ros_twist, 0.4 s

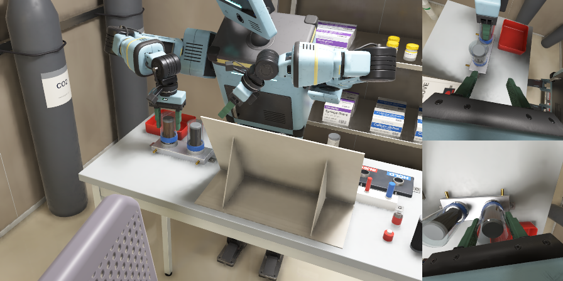R 466 -194 976, 0 0 -100, 16 -99 0, 56. L 416 -8 1052, 0 -58 -82, -100 -1 1, 64. Base. Camera 1594 436 1693, -79 -33 -52, -40 92 2

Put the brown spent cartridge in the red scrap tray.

right_twist: {linear: {x: -0.001, y: -0.001, z: -0.001}, angular: {x: 0.00, y: 0.01, z: 0.12}}
right_gripper: {position: 0.046}
left_twist: {linear: {x: 0.000, y: 0.000, z: 0.000}, angular: {x: 0.00, y: 0.00, z: 0.00}}
left_gripper: {position: 0.064}
cmd_vel: {linear: {x: 0.000, y: 0.000}, angular: {z: 0.000}}
